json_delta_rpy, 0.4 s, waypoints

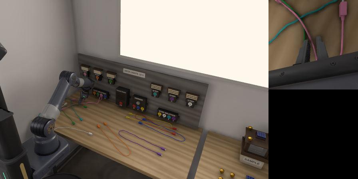R 586 186 21, -28 37 -89, 79 62 1, 17. Base. Camera -563 -925 1037, 78 38 -49, 46 -89 4

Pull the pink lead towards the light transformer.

{"arm": {"position": {"x": -0.1, "y": -0.2, "z": -8.0}, "rotation": {"roll": 0.3, "pitch": -0.1, "yaw": 0.3}, "grip": 0.00}}
